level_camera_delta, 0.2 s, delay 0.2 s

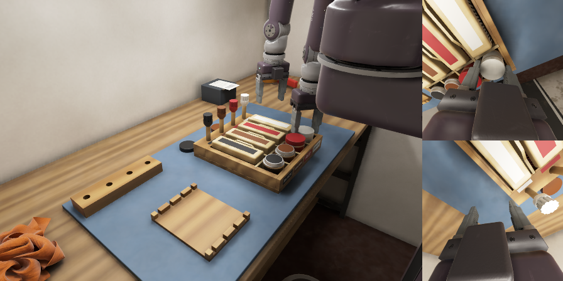R 198 357 906, 0 100 1, -97 0 -25, 71. L 274 393 737, 0 100 -1, 99 0 16, 54. Base. Camera 1276, -1 50 87, 100 2 0

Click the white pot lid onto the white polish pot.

R500500500 L500501500501500500515 B500500500
